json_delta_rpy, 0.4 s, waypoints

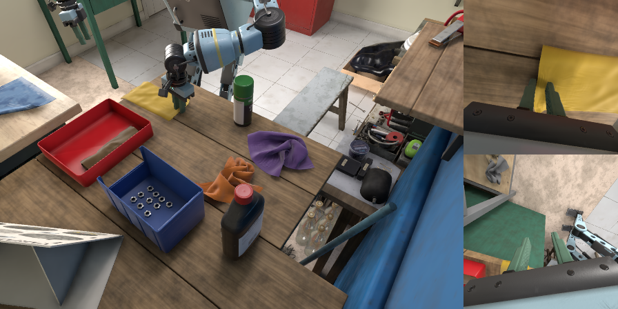R 392 -353 114, 4 18 -98, -93 -34 -10, 39. L 525 148 14, -2 -9 -100, -27 -96 10, 19. Base. Camera 1253 669 750, -60 -26 -75, -39 92 -1

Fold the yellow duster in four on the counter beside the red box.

{"right": {"position": {"x": 1.0, "y": 0.5, "z": 0.0}}, "left": {"position": {"x": -0.3, "y": -1.7, "z": -2.5}, "rotation": {"roll": -0.6, "pitch": 0.3, "yaw": 0.0}, "grip": 0.12}, "base": {"forward": 0.1, "left": -0.2, "turn_left": 0.0}}
